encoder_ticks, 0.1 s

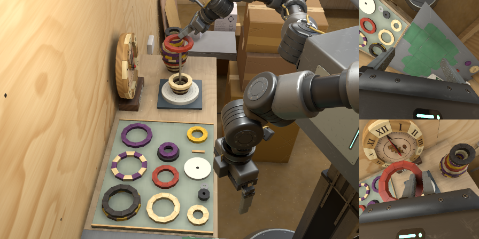R joints 105 128 -88 121 -66 -22 -67, 251 -733 307, 55 -44 -71, -62 -78 0, 17. L joints 145 0 -135 110 -31 39 -161, 453 59 396, 0 0 -100, 0 100 0, 110. Torso joints 914. Base. Camera 741 461 1091, -26 -66 -70, -93 37 0
3242,3502,1049,3425,1296,1796,1289,17,3702,2044,509,3301,1698,2495,213,110,914,0,0,2048

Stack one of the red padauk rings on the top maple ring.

3260,3523,1035,3398,1309,1805,1238,0,3704,2044,509,3299,1697,2498,212,110,913,0,0,2048
